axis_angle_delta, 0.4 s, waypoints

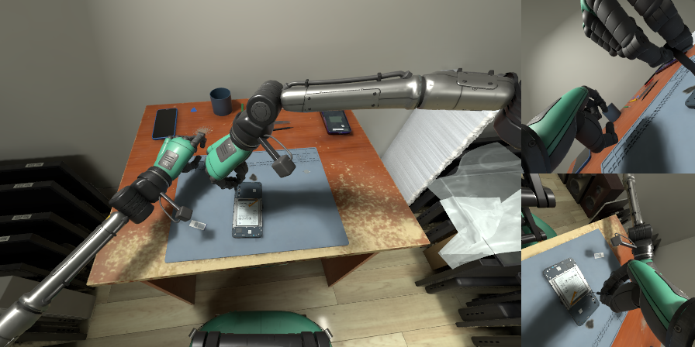R 435 63 845, 23 -9 -97, -36 92 -17, 0, tips 15 36 125, 21 47 122, 4 52 123, -9 33 67, -19 34 62. L 555 162 822, 74 -24 -63, -53 37 -76, 11, tips 17 -29 106, 18 -65 108, 7 -44 74, -10 -40 66, -21 -39 60. Base. Head 0 44. Camera 148 0 1258, 60 0 -80, 0 -100 0

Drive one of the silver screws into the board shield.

right position: 0.0 0.1 -0.1; rotation: 0.05 0.01 -1.00 8.6; thumb: 0.0 0.5 -0.1; index: 0.0 -0.1 -0.1; middle: 0.0 -0.2 0.0; ring: 0.0 -0.1 0.1; little: 0.1 0.0 0.0
left position: 0.0 0.0 0.0; gripper: 1.1; thumb: 0.0 0.1 0.0; index: 0.0 0.0 0.0; middle: 0.0 0.0 0.0; ring: 0.0 0.0 0.0; little: 0.0 0.0 0.0
base: 0.0 0.0 0.0
head: 0.1 0.0
